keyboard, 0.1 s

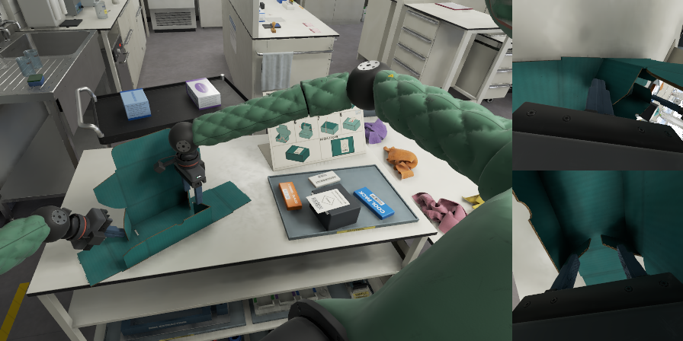R -188 687 740, 0 100 0, -62 0 78, 66. L -389 738 620, 48 73 49, 62 -68 39, 0. Base. Camera 774, 1 62 78, 100 -2 0

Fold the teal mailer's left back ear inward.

R> z2 L> d14 f2 w9 i1 j4
